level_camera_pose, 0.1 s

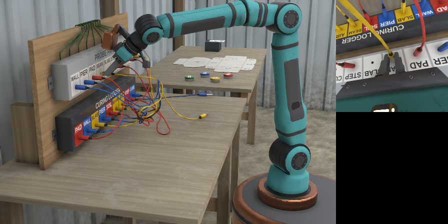R -220 383 1729, -68 71 18, -25 0 -97, 15. Camera 637, 0 30 95, 100 1 0
R445596682432571518475500403015

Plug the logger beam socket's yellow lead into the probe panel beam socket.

R442596683431570518476500403007
